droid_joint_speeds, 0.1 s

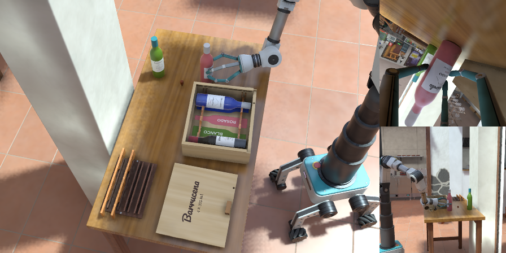R joints 53 63 -118 91 -59 -62 61, 601 -382 83, 98 -6 -17, 6 100 0, 47, tips 0 -48 199, 14 16 196, -14 16 196. Torso joints 475. Base. Camera 872 813 1611, -8 -52 -85, -98 19 -3

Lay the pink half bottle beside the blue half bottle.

[0.00, 0.00, 0.00, 0.00, 0.00, 0.00, 0.00, 0.82, 0.000, 0.000, 0.000, 0.021, -0.014, 0.000, -0.021, -0.004, 0.000, 0.000, 0.000, 0.000, 0.00]
